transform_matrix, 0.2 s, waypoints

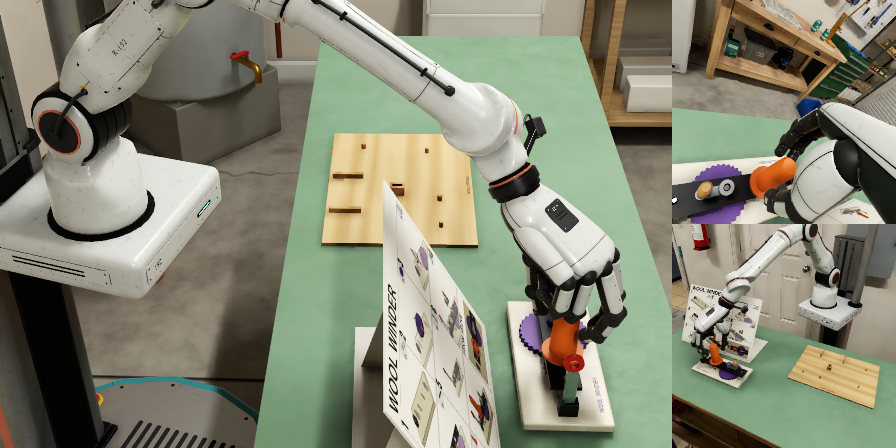R 811 -57 120, 1 1 -100, 94 -34 1, 50, tips 21 31 177, 34 103 178, 9 102 178, -14 58 87, -30 56 79. Base. Camera 879 -1083 981, -29 76 -58, 94 34 -2
matrix: 0.344 0.939 0.014 0.811 0.939 -0.344 0.005 -0.057 0.010 0.012 -1.000 0.120; gripper: 0.050; thumb: 0.021 0.031 0.177; index: 0.034 0.103 0.178; middle: 0.009 0.102 0.178; ring: -0.014 0.058 0.087; little: -0.030 0.056 0.079
base: 0.000 0.000 0.000

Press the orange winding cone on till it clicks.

matrix: 0.344 0.939 0.012 0.811 0.939 -0.344 0.005 -0.057 0.009 0.010 -1.000 0.155; gripper: 0.063; thumb: 0.021 0.022 0.177; index: 0.034 0.110 0.178; middle: 0.009 0.110 0.178; ring: -0.014 0.058 0.090; little: -0.031 0.057 0.083
